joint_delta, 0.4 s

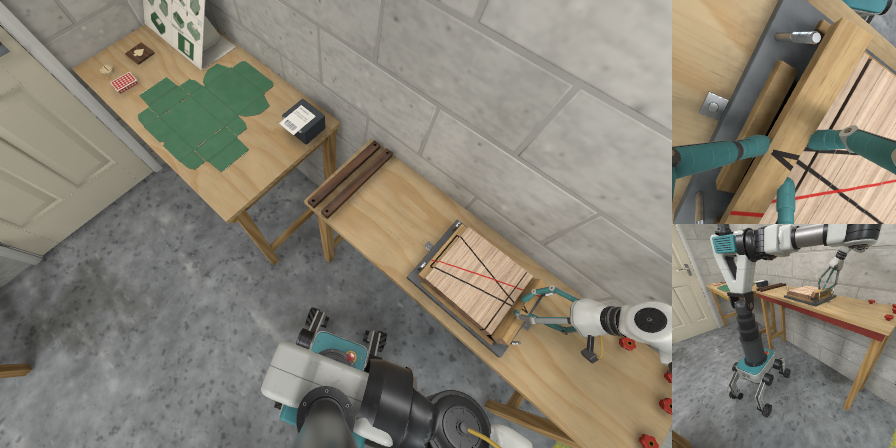R joints 81 104 -83 106 -67 78 114, 367 -441 900, 9 37 -93, 41 84 37, 34, tips 0 -19 200, 23 14 200, -22 14 200. Torso joints 284. Base. Head 20 69. Camera 107 7 1783, 34 13 -93, 34 -94 -1

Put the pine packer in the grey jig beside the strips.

R495493497498492486500485t500530489i488476493m511476493 B500500500
